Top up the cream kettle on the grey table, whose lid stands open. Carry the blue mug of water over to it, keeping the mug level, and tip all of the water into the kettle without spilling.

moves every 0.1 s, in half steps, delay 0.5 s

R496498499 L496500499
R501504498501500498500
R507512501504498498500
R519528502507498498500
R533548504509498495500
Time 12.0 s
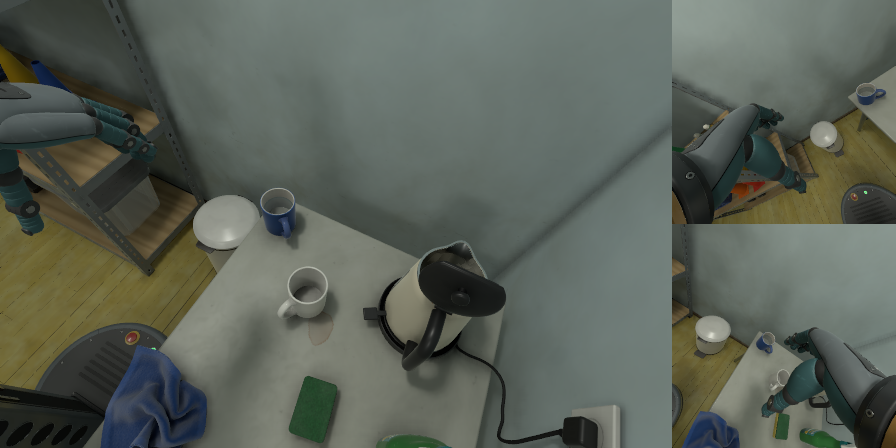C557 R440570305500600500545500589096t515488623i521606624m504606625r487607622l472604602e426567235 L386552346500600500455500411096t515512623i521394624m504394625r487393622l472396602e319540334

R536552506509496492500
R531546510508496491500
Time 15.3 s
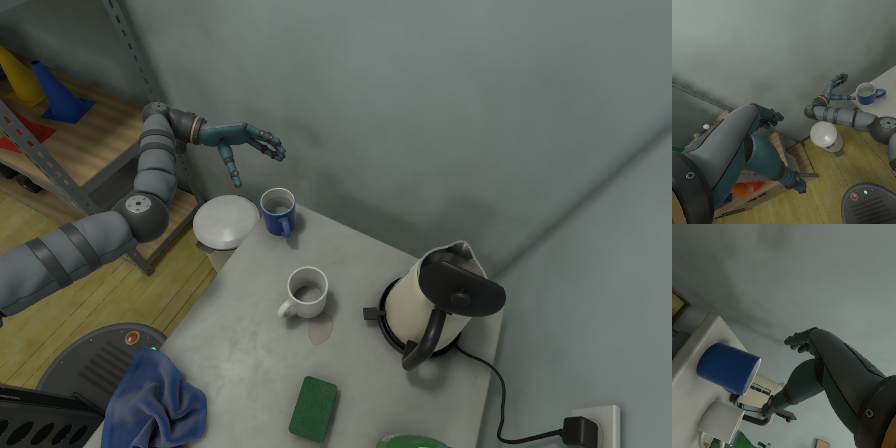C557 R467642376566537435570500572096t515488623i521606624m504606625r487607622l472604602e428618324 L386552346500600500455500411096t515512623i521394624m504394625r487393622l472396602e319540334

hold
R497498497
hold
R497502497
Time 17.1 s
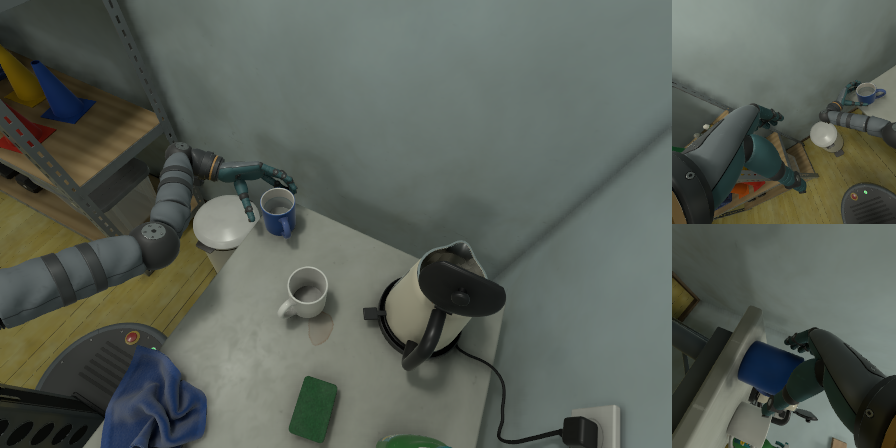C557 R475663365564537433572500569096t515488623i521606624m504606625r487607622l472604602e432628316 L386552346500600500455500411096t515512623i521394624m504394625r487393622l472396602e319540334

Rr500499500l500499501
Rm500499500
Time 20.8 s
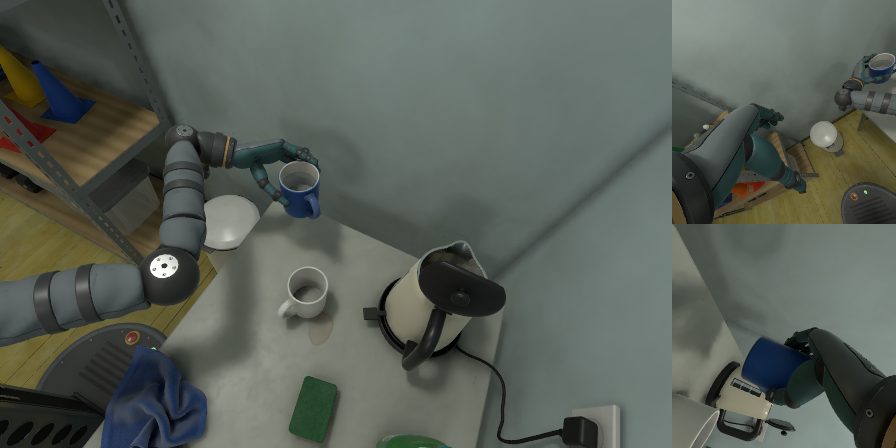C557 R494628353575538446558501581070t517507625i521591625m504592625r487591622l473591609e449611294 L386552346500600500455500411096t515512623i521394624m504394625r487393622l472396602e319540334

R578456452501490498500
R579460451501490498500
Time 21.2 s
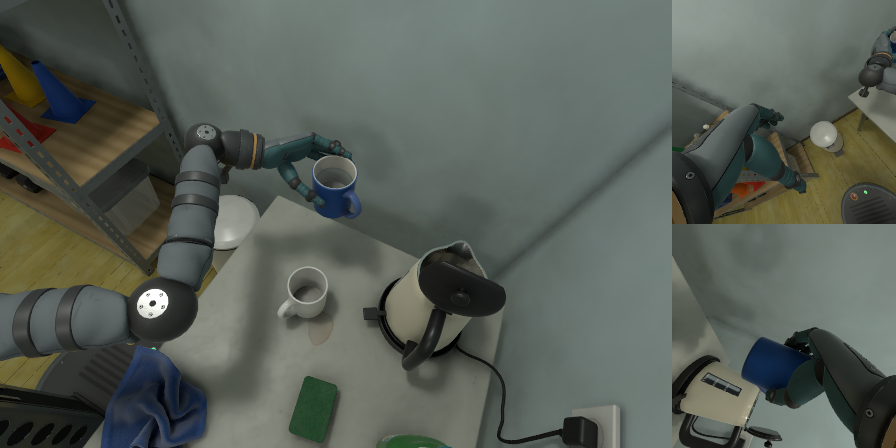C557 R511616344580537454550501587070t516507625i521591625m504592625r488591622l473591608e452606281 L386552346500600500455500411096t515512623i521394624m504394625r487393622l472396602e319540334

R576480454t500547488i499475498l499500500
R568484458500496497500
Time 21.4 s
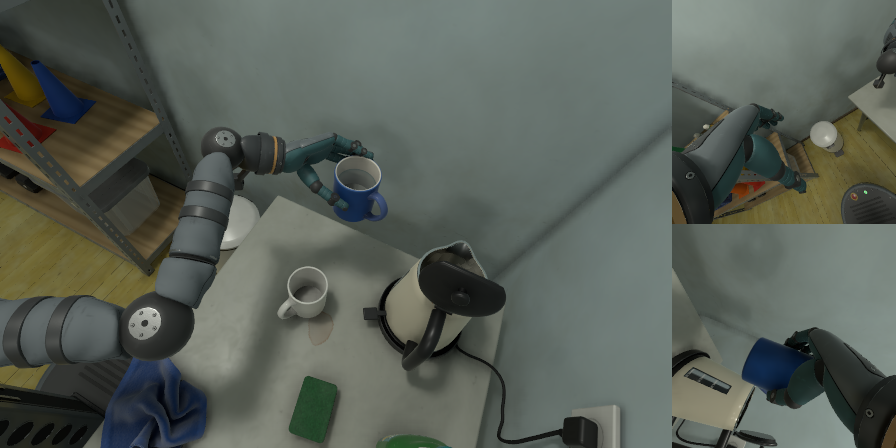C557 R521611339582538457546500589070t515507624i522591625m505592625r488592622l473592608e452604276 L386552346500600500455500411096t515512623i521394624m504394625r487393622l472396602e319540334

R555490467
R543494476l501499500
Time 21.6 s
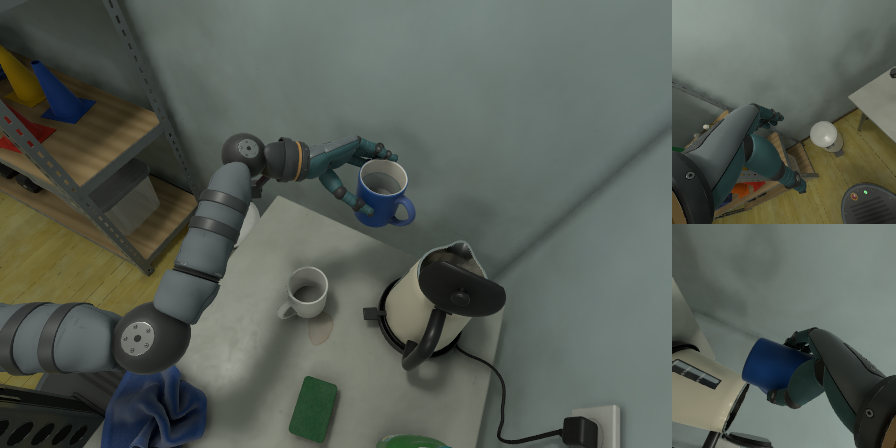C557 R528608335583538459544500590070t514507624i522591625m505592625r488592621l473592608e452604274 L386552346500600500455500411096t515512623i521394624m504394625r487393622l472396602e319540334

R527496486
R515498491
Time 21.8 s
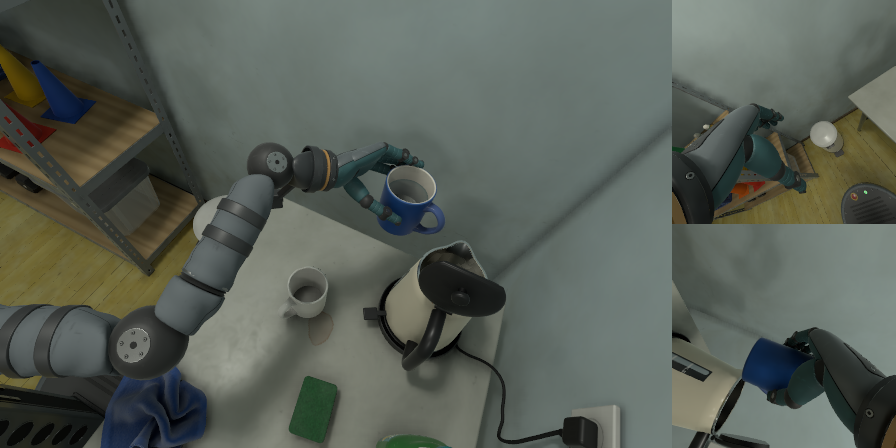C557 R540606328584538461542500591070t514507624i522591625m505592625r488592621l473592608e452602273 L386552346500600500455500411096t515512623i521394624m504394625r487393622l472396602e318540334

R504496495
hold
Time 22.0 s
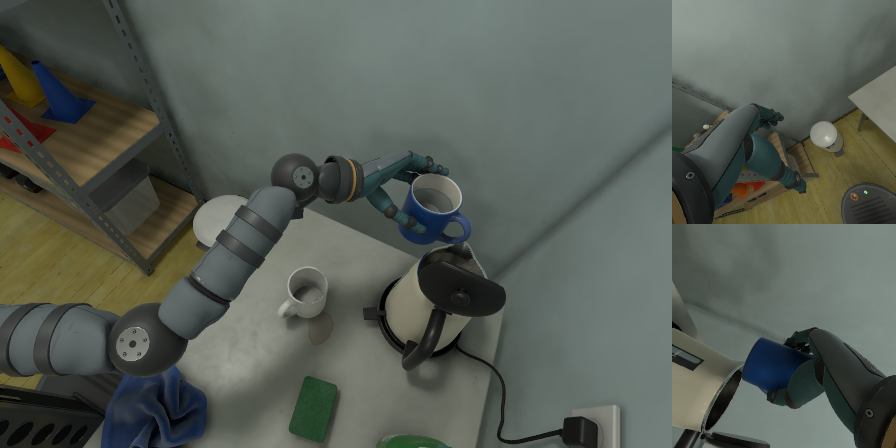C557 R547605324585537462541500591070t515507624i522591625m505592625r488592622l473592608e452602274 L386552346500600500455500411096t515512623i521394624m504394625r487393622l472396602e318540334

hold
hold
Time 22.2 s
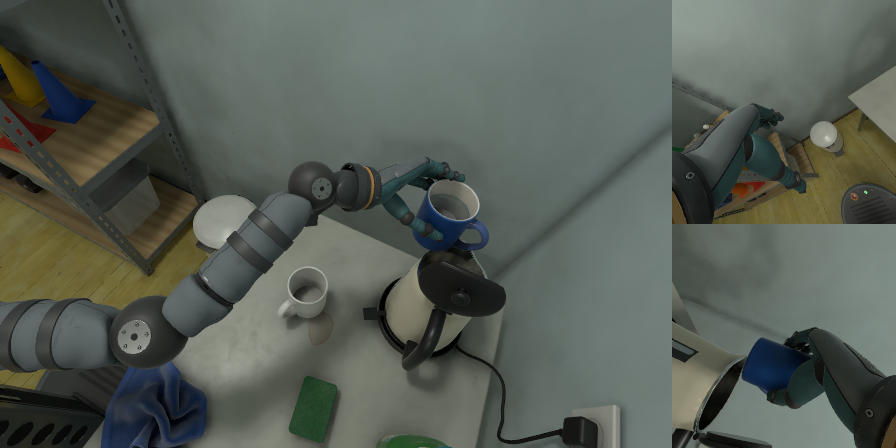C557 R551605322585537462541500591070t515507624i522591625m505592625r488592622l473591608e452601276 L386552346500600500455500411096t515512623i521394624m504394625r487393622l472396602e318540334

hold
Rt501547488l500501500
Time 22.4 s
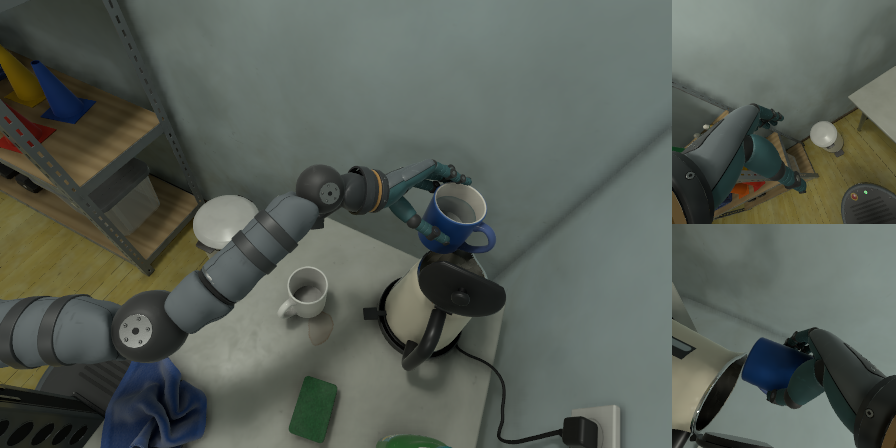C557 R552605322585537462541500591070t515507624i522591625m505592625r488592622l473591608e452601277 L386552346500600500455500411096t515512623i521394624m504394625r487393622l472396602e318540334

R493496499
R492496501
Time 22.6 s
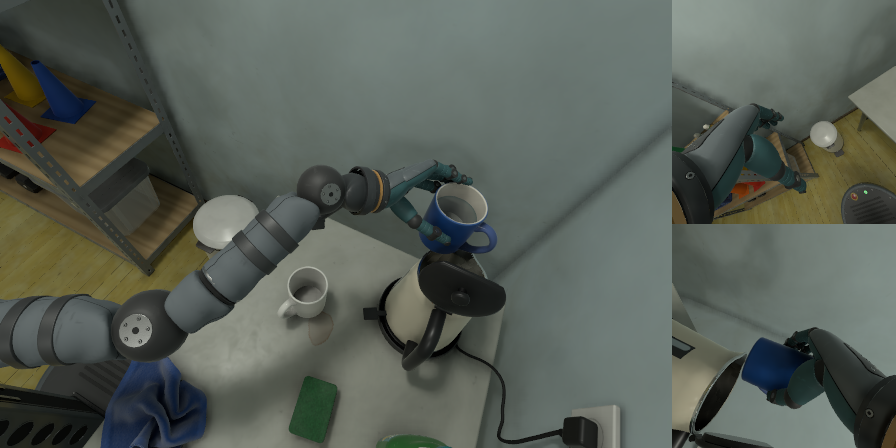C557 R552605322585537462540500591070t515507624i522591625m505592625r488592622l473591608e452601277 L386552346500600500455500411096t515512623i521394624m504394625r487393622l472396602e318540334

hold
R494496501500498500500
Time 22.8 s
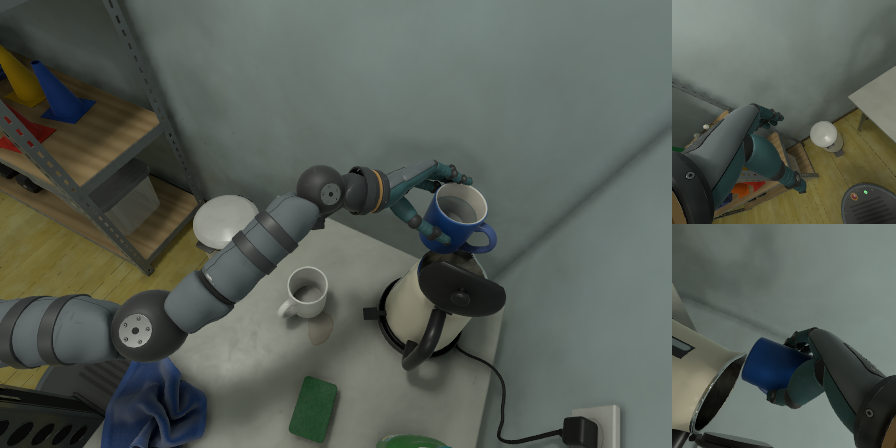C557 R552605322585537462540500591070t515507624i522591625m505592625r488592622l473591608e452601277 L386552346500600500455500411096t515512623i521394624m504394625r487393622l472396602e318540334

R496496499i498474498r501492500l500501500
hold
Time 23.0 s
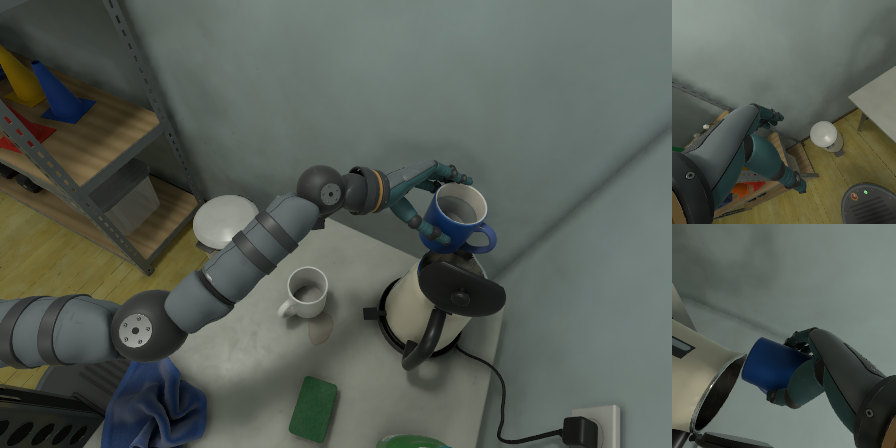C557 R552605322585537462540500591070t515507624i522591625m505592625r488592622l473592608e452601277 L386552346500600500455500411096t515512623i521394624m504394625r487393622l472396602e318540334

R494494498503500500500
R494494498507500501500
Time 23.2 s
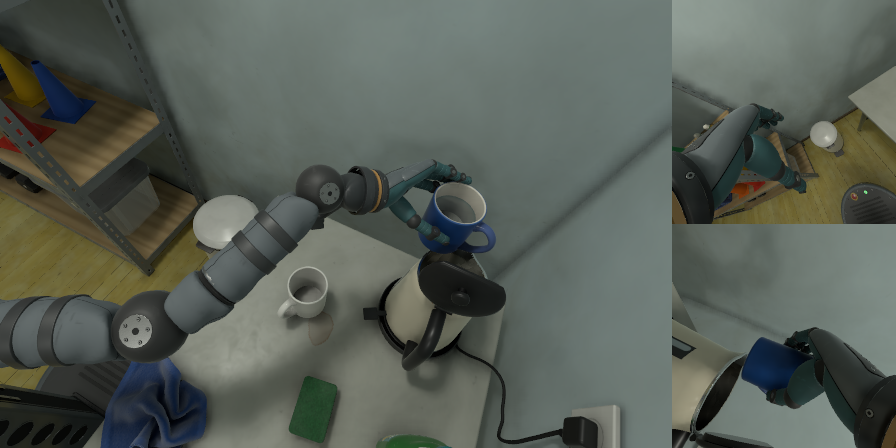C557 R552605322585537462541500591070t515507624i522591625m505592625r488592622l473592608e452601277 L386552346500600500455500411096t515512623i521394624m504394625r487393622l472396602e318540334

R495494496514500501500
R497492495523500501500
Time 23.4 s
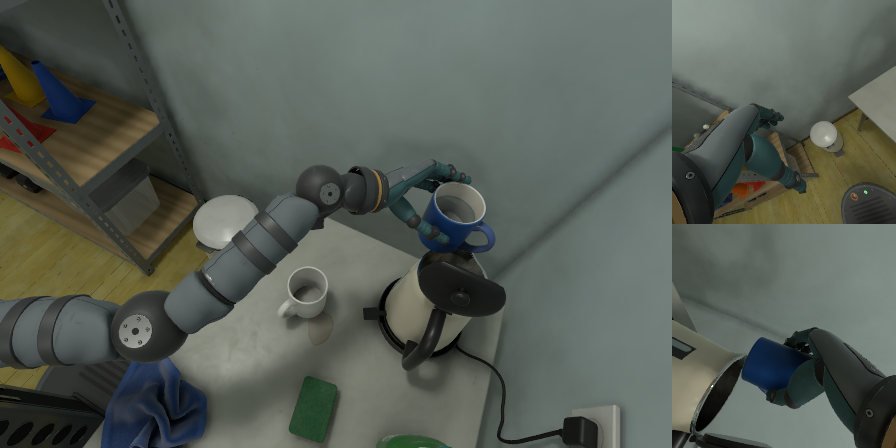C557 R552605322585537463540500592070t515507625i522591625m505592625r488592622l473592608e452601277 L386552346500600500455500411096t515512623i521394624m504394625r487393622l472396602e318540334

R496490492530500501500
R498490490533502504500
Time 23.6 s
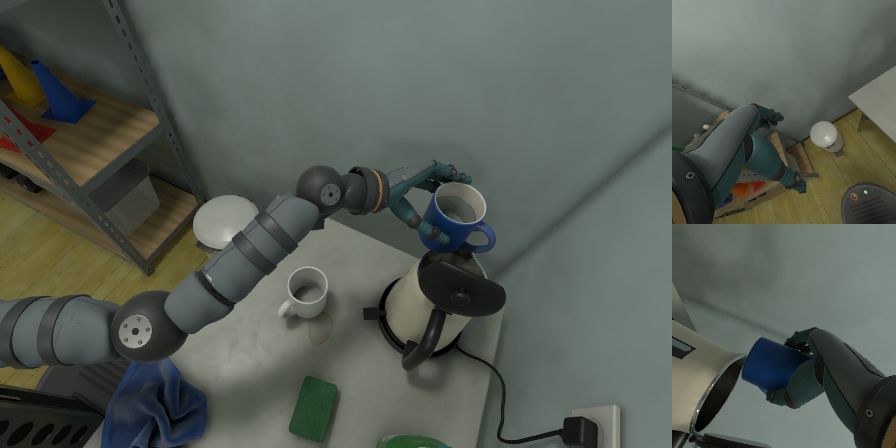C557 R552605322585538463540500592070t515507625i521591625m505592625r488592622l473592608e452601277 L386552346500600500455500411096t515512623i521394624m504394625r487393622l472396602e318540334

R499490492536502503500
R499492492537504502500e499502486
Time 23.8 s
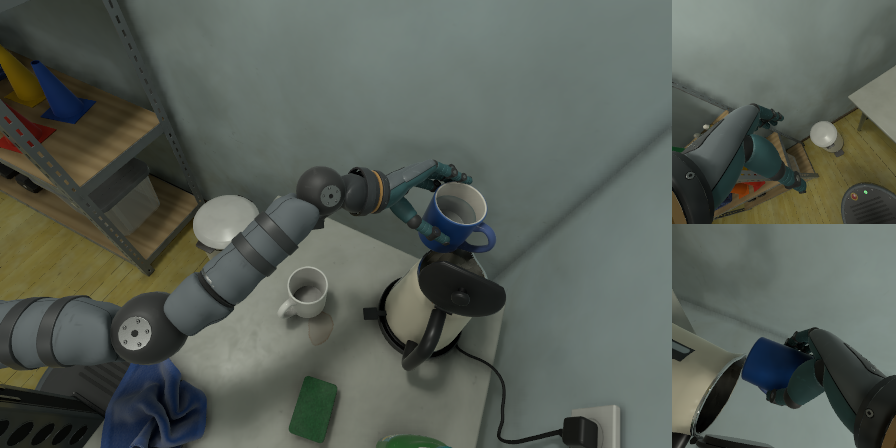C557 R552605322585540465540495592070t515507625i521591625m505592625r488592622l473592608e452601276 L386552346500600500455500411096t515512623i521394624m504394625r487393622l472396602e318540334

R498494490536506501500e497502487
R499496492534506502500e499504489
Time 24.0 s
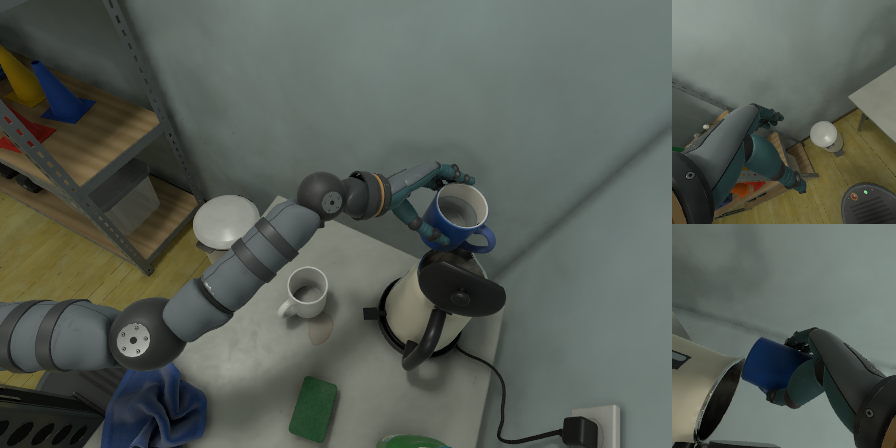C557 R552604321584544470540485590070t515507624i521591625m505592625r488592622l473592608e452602273 L386552346500600500455500411096t515512623i521394624m504394625r487393622l472396602e318540334

R498496493533506501500
R498494493533508501500
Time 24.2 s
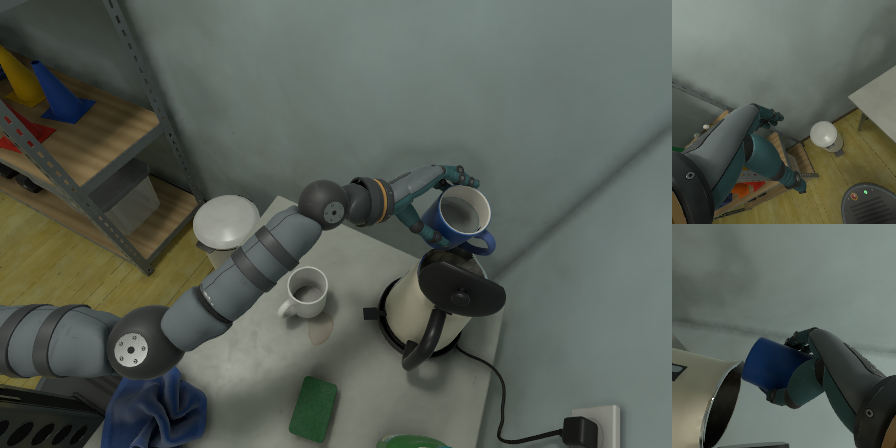C557 R553604321583550476541474587070t515507624i521591625m505592625r488592622l473592608e452602272 L386552346500600500455500411096t515512623i521394624m504394625r487393622l472396602e318540334

R498496496533510501500
R499498502531510500500
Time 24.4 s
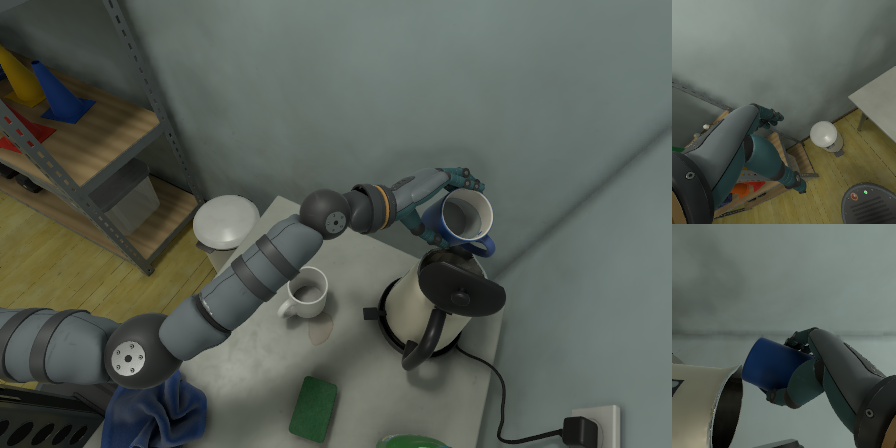C557 R553604320583553481543462582070t515507624i521591625m505592625r488592622l473592608e452603269 L386552346500600500455500411096t515512623i521394624m504394625r487393622l472396602e318540334

R499498507530510498500
R499496507530510498500
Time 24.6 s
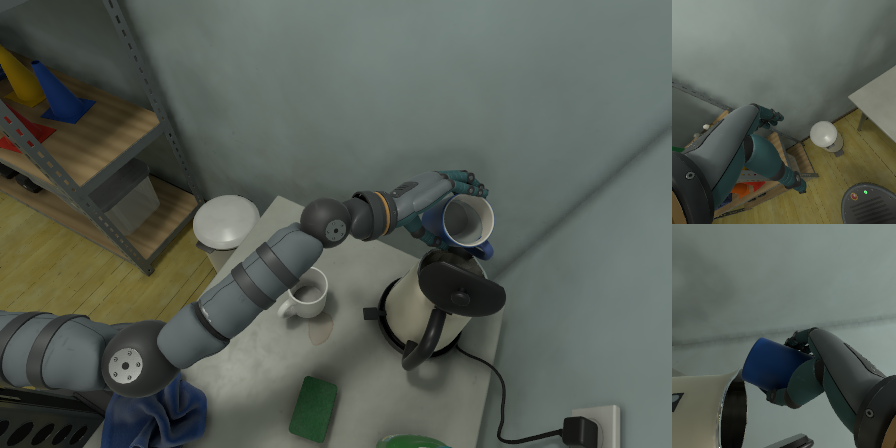C557 R554604319582556486545452575070t515507624i521591625m505592625r488592622l473592608e452603268 L386552346500600500455500411096t515512623i521394624m504394625r487393622l472396602e318540334

R499496504528510497500t502547488m499485498
R499496502528510497500
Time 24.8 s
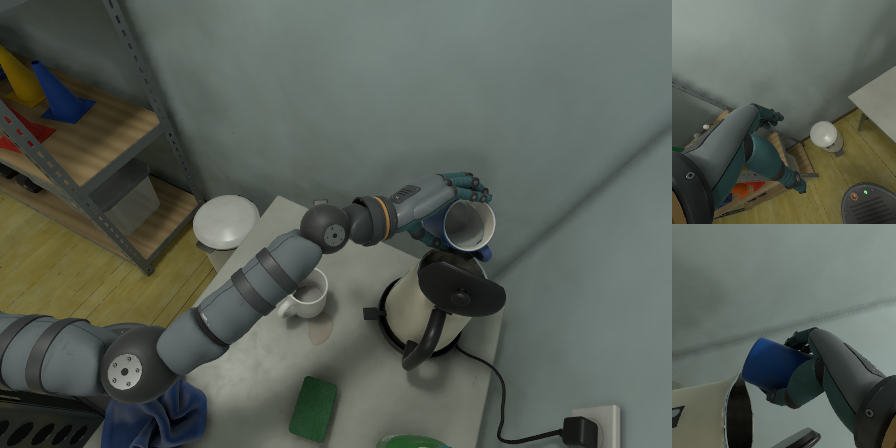C557 R554604319581558490548444567070t515507624i521591625m505592625r488592621l473592608e452604267 L386552346500600500455500411096t515512623i521394624m504394625r487393622l472396602e318540334

R499496502528510497500
R500496500527510496500
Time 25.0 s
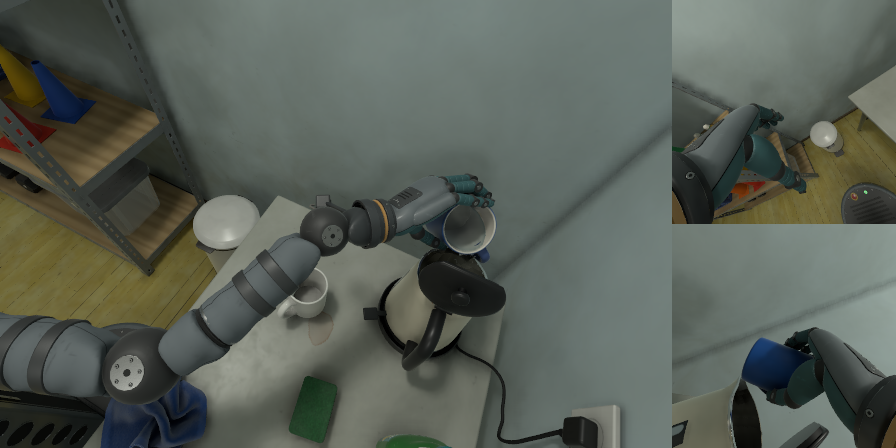C557 R554604320581559493550438560070t515507624i521591625m505592625r488592621l473592608e452605267 L386552346500600500455500411096t515512623i521394624m504394625r487393622l472396602e318540334

R500496497527510496500
R501496496527512496500
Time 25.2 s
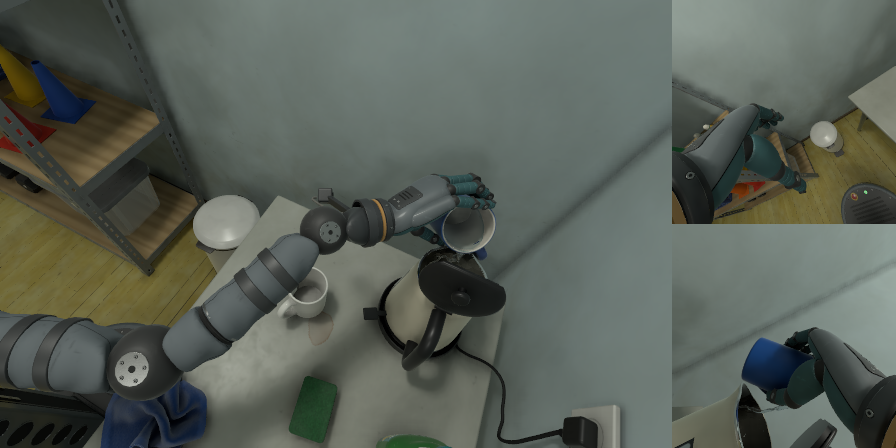C557 R555604321581559496552432551070t515507624i521591625m505592625r488592621l473592608e452606268 L386552346500600500455500411096t515512623i521394624m504394625r487393622l472396602e318540334

R499496494527512496500
R499496492526510493500
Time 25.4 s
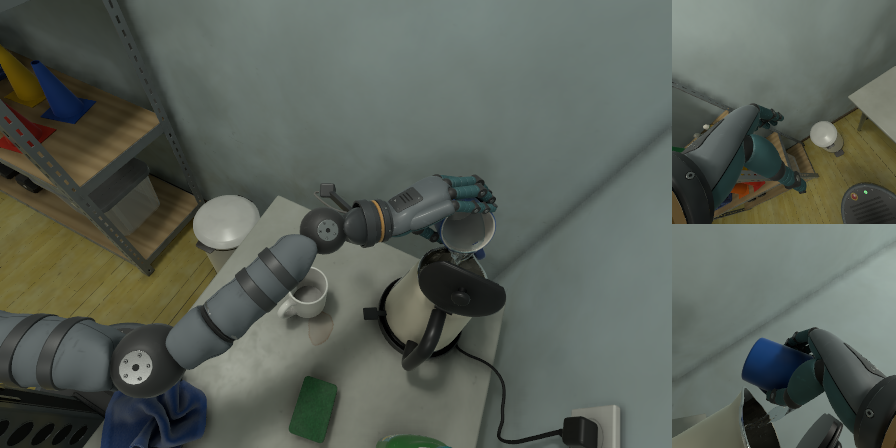C557 R556604321582558500553425539070t515506624i521591625m504592625r488592621l473592608e452608269 L386552346500600500455500411096t515512623i521394624m504394625r487393622l472396602e318540334

R498494490526510493500
R498492490526510493500
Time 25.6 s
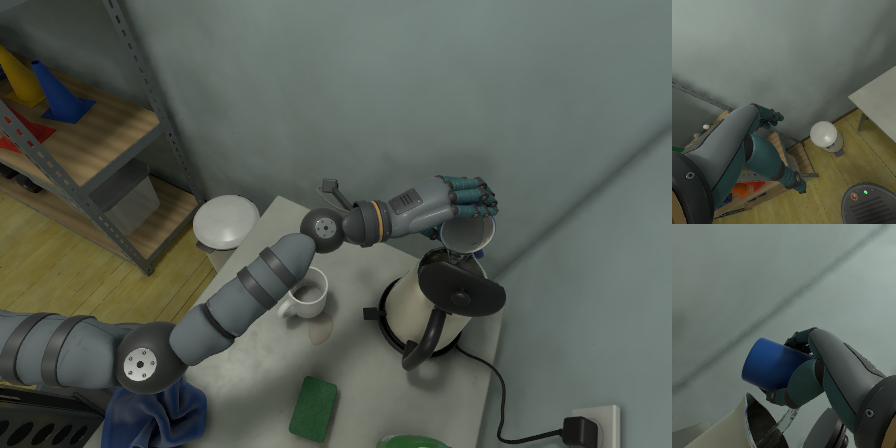C557 R556604321582556503553421529070t515506624i521591625m504592625r488592621l473592608e452610270 L386552346500600500455500411096t515512623i521394624m504394625r487393622l472396602e318540334

R498490490528510492500
R496488489529510493500
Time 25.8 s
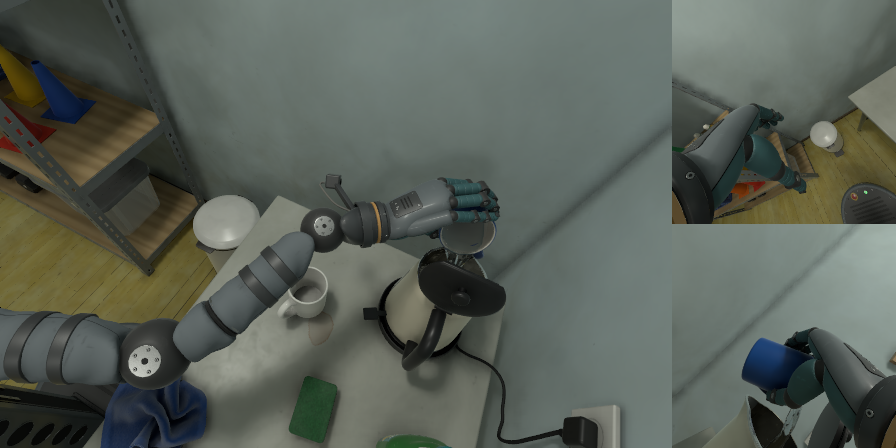C557 R557604321583555505553417518070t515506624i521591625m504592625r488592621l473592608e452611272 L386552346500600500455500411096t515512623i521394624m504394625r487393622l472396602e318540334

R496482486530512491500
R496476486530512488500i500475498m501485499r500492501l500502499
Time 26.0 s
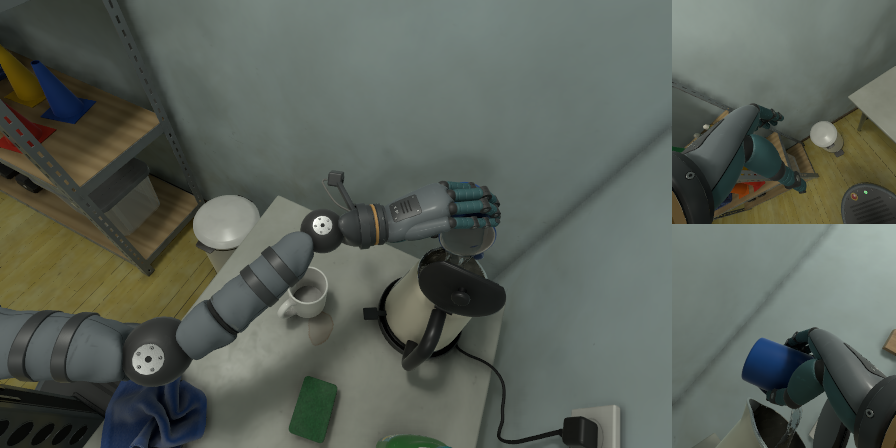C557 R557604320585552507552415508070t515506624i520591625m504592625r488592621l473592608e452613273 L386552346500600500455500411096t515512623i521394624m504394625r487393622l472396602e318540334

R496474486529510490500
R494474488526508490500e499496514
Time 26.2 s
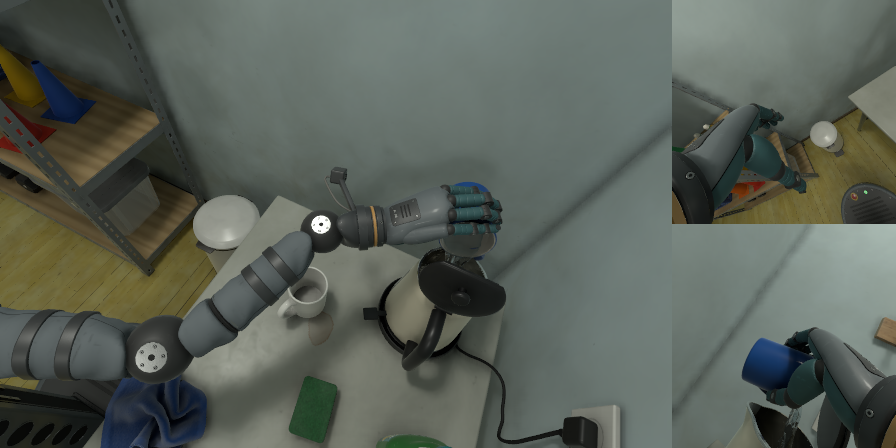C557 R558603320587549509549413497070t515506624i520591625m504592625r488592621l473592608e451614274 L386552346500600500455500411096t515512623i521394624m504394625r487393622l472396602e318540334

R493480487523506491500
R493486489515504494500r501493500
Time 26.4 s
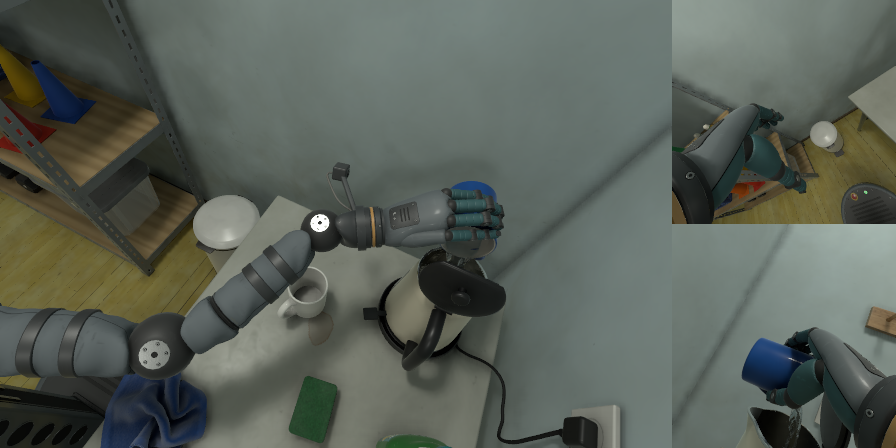C557 R558602319588546511547413488070t515506624i520591625m503592625r488592621l473592608e451615274 L386552346500600500455500411096t515512623i521394624m504394625r487393622l472396602e318540334

R494492495508502496500
hold
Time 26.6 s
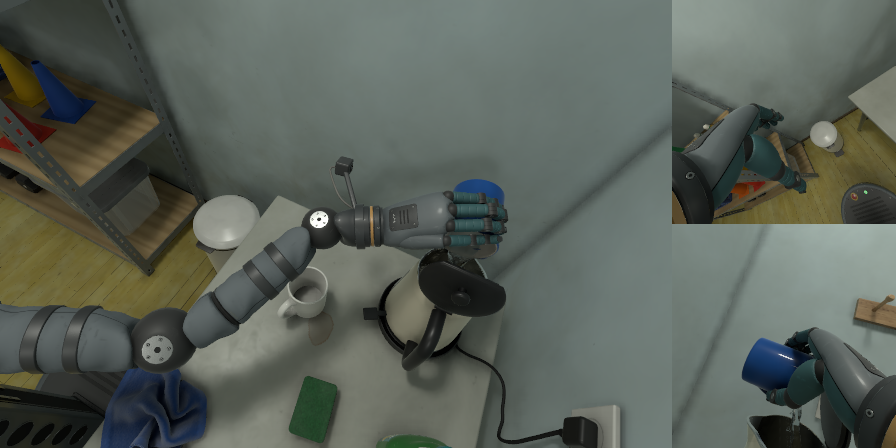C557 R558600317590541512543413476070t515506624i521591625m504592625r487591622l473592608e451616276 L386552346500600500455500411096t515512623i521394624m504394625r487393622l472396602e318540334

hold
hold
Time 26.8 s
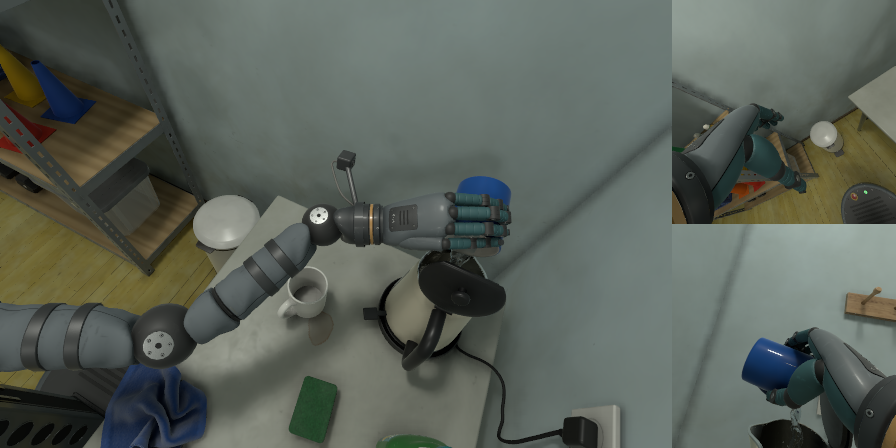C557 R558597316592537513539414466070t515506624i521591625m504592625r487591622l473592608e451615278 L386552346500600500455500411096t515512623i521394624m504394625r487393622l472396602e318540334

hold
hold
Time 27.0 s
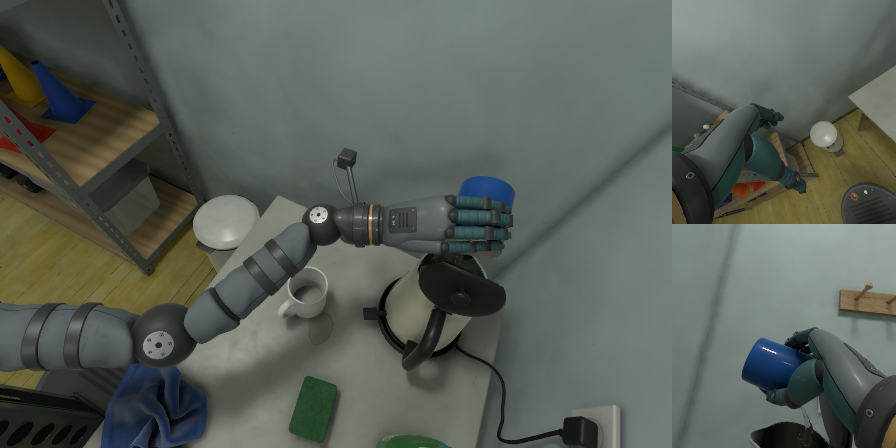C557 R558596315593534514537415461070t515506624i521591625m504592625r488591622l473592608e451616278 L386552346500600500455500411096t515512623i521394624m504394625r487393622l472396602e318540334

hold
hold
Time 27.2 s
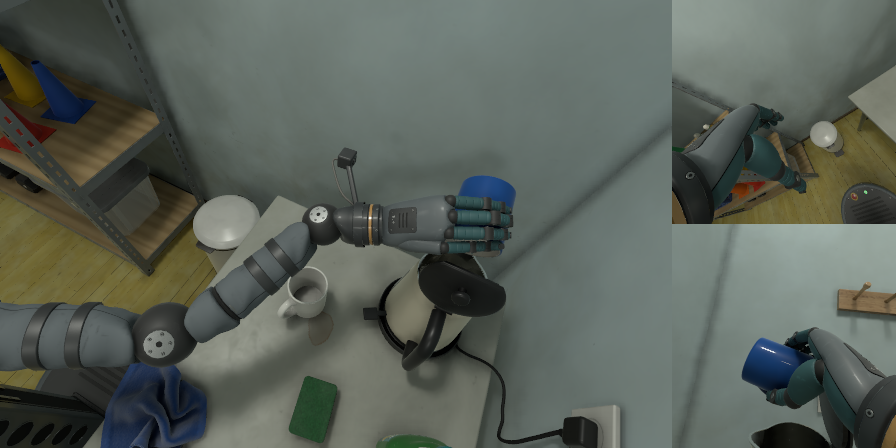C557 R558596315593534514537415461070t515506624i521591625m504592625r488592622l473592608e451616278 L386552346500600500455500411096t515512623i521394624m504394625r487393622l472396602e318540334

hold
hold
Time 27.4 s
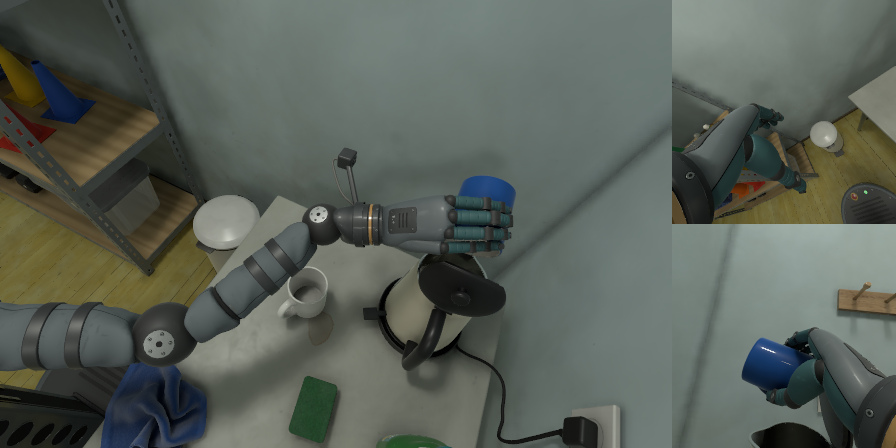C557 R558596315593534514537415461070t515506624i521591625m504592625r488592622l473592608e451616278 L386552346500600500455500411096t515512623i521394624m504394625r487393622l472396602e318540334

hold
hold
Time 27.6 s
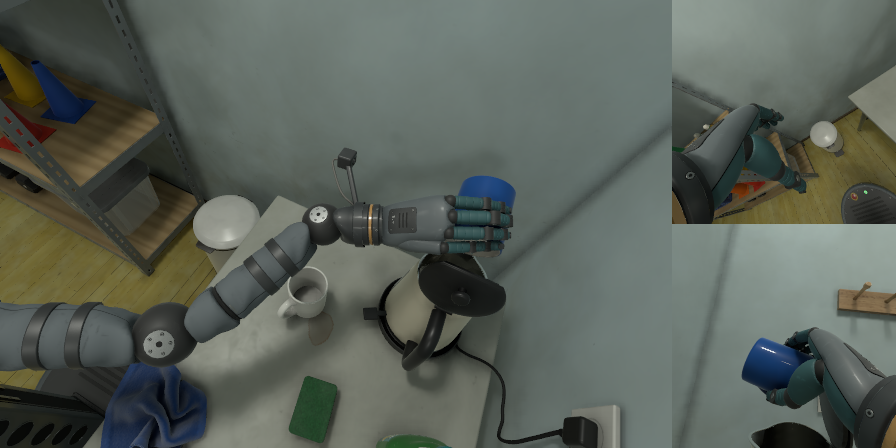C557 R558596315593534514537415461070t515506624i521591625m504592625r488592622l473592608e451616278 L386552346500600500455500411096t515512623i521394624m504394625r487393622l472396602e318540334

hold
hold
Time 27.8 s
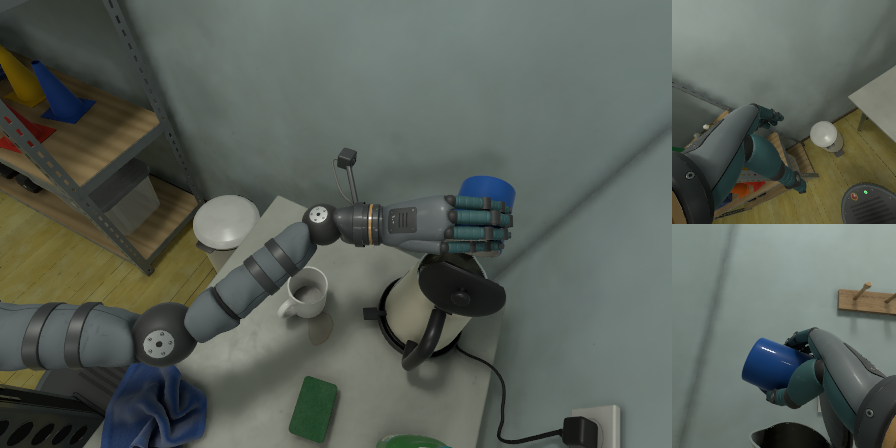C557 R558596315593534514537415461070t515506624i521591625m504592625r488592622l473592608e451616278 L386552346500600500455500411096t515512623i521394624m504394625r487393622l472396602e318540334

hold
hold
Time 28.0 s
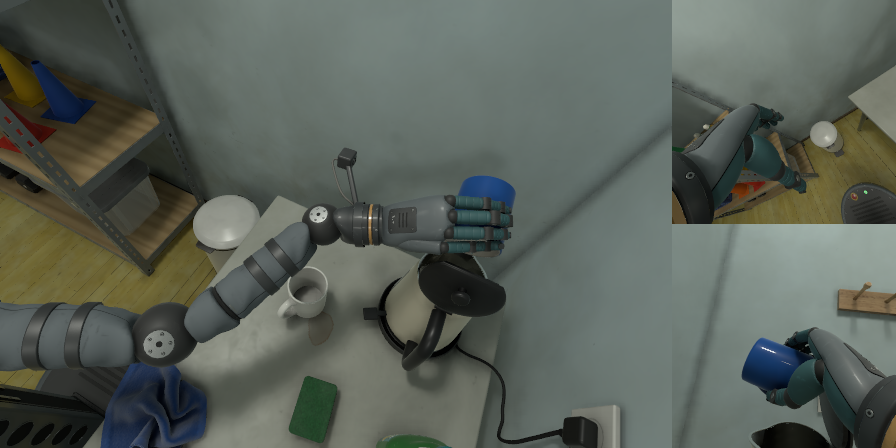C557 R558596315593534514537415461070t515506624i521591625m504592625r488592622l473592608e451616278 L386552346500600500455500411096t515512623i521394624m504394625r487393622l472396602e318540334

R494498501496498502500
R495502503489496504500
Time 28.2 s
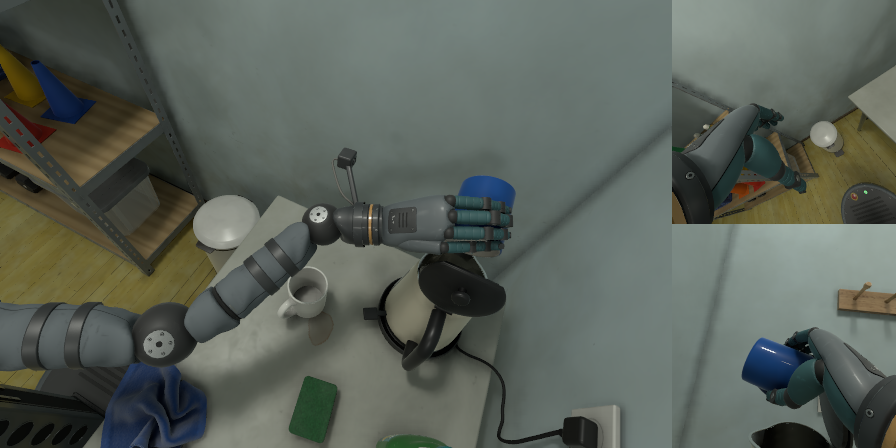C557 R558596315593534514537415461070t515506624i521591625m504592625r488592622l473592608e451616278 L386552346500600500455500411096t515512623i521394624m504394625r487393622l472396602e318540334

R495508506478492505500
R494512508470490509500l499503499
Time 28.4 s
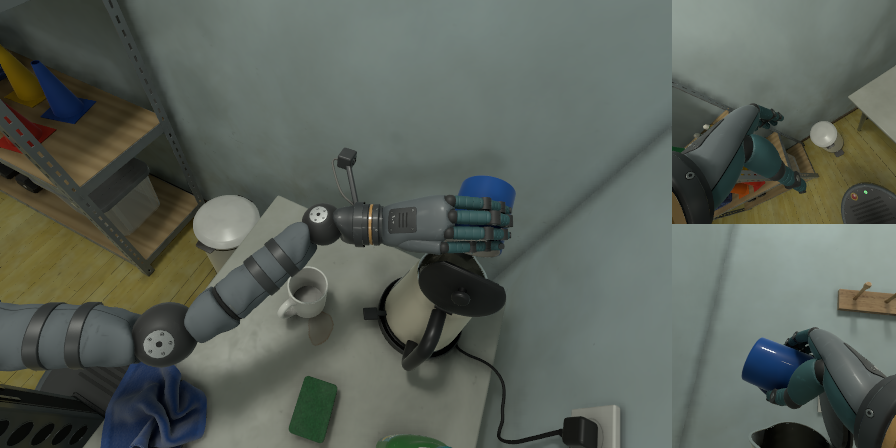C557 R558596315593534514537415461070t515506624i521591625m504592625r488592622l473592608e451616278 L386552346500600500455500411096t515512623i521394624m504394625r487393622l472396602e318540334

R492514509461488510500
R490512512454484512500r500494500l500497501
